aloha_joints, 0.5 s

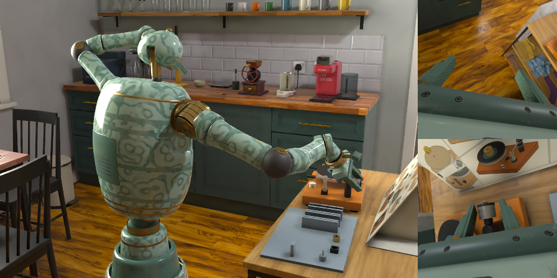R joints 41 70 -35 95 59 -68 -68, 579 -538 101, 62 -29 -72, -76 -45 -47, 41. L joints 36 125 8 127 -77 67 5, 410 320 441, 66 -16 -73, -24 -97 0, 110. Torso joints 281. Base. Camera -807 -1450 724, 59 76 -28, 79 -62 -1
[0.622, 2.179, 0.147, 2.208, -1.345, 1.178, 0.096, 1.00, 0.712, 1.220, -0.616, 1.652, 1.029, -1.180, -1.180, 0.38, 0.281, 0.000, 0.000, 0.000]

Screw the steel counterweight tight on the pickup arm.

[0.622, 2.179, 0.146, 2.208, -1.346, 1.178, 0.096, 1.00, 0.367, 1.331, -0.468, 1.687, 0.605, -0.542, -0.868, 0.34, 0.281, 0.000, 0.000, 0.000]
